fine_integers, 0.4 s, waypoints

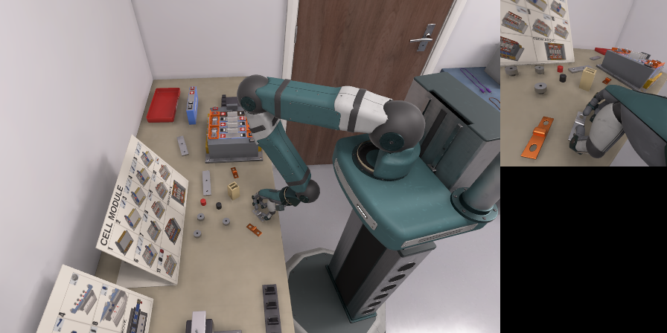R 319 -175 -4, 42 15 -90, 34 -94 0, 12, tips 18 28 106, 18 66 108, 7 43 73. Base. Camera 495 425 936, -16 -65 -74, -97 25 -1
31931,-17469,-398,-29450,-5112,-6872,1225,1751,2752,10628,1794,6624,10761,652,4330,7335,0,0,0

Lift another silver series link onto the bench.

30267,-17997,1278,-29640,-4398,-6931,1221,1752,2746,10642,1787,6671,10743,653,4333,7354,2,0,2
